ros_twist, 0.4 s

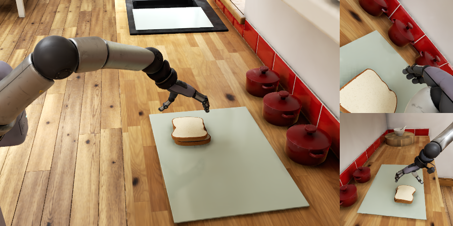R 584 -5 101, 0 6 -100, 100 -2 0, 81, tips 12 -27 93, 17 105 94, 3 106 95, -11 106 92. Camera 406 -983 711, 12 84 -53, 99 -13 1

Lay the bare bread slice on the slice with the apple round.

twist: {linear: {x: -0.096, y: -0.028, z: 0.054}, angular: {x: 0.00, y: 0.00, z: 0.00}}
gripper: {position: 0.080}
thumb: {thumb_x: 0.000, thumb_y: 0.000, thumb_z: 0.000}
index: {index_x: 0.000, index_y: 0.000, index_z: 0.000}
middle: {middle_x: 0.000, middle_y: 0.000, middle_z: 0.000}
ring: {ring_x: 0.000, ring_y: 0.000, ring_z: 0.000}
